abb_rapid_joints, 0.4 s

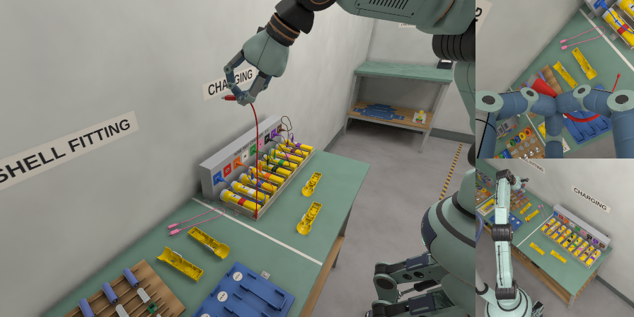R joints -36 25 48 -22 70 -149, 589 321 497, 56 6 -83, -82 -8 -56, 0, tips 0 -6 131, 8 4 133, -8 4 133. Torso joints 268. Base. Camera 338 801 679, 40 -74 -53, -89 -45 -4
MoveAbsJ [-36.5,25.4,48.1,-22.2,69.9,-148.9], vmax, fine, tool0;
g_MoveTo 0.5;
Set_thumb [0.0,-6.5,130.5];
Set_index [8.2,3.9,132.5];
Set_middle [-8.4,3.8,132.6];
Set_torso [268.1];
Set_base [0.0,0.0,0.0];

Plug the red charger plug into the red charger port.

g_MoveTo 0.0;
Set_thumb [0.0,-2.0,127.7];
Set_index [-1.7,-1.0,125.2];
Set_middle [1.6,-1.1,125.3];
Set_base [0.0,-0.1,0.0];
